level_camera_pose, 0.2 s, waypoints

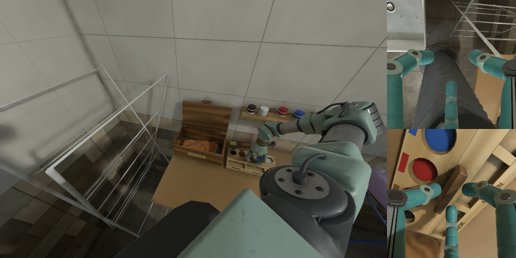R 365 666 460, 0 100 0, -27 0 -96, 33, tips 0 -25 145, 22 13 145, -21 12 145. L -426 202 -24, -16 97 20, -29 -24 93, 55, tips 0 35 147, 30 -18 147, -31 -18 147. Base. Head -38 42. Camera 718, 0 67 74, 100 0 0
R591666365500600500473500404033t500500500i500500500m500500500 L394551244484597520471476593055t500500500i500500500m500500500 B500500500 E500500

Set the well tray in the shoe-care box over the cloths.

R591669365500600500473500404028t500503499i496497499m504498499
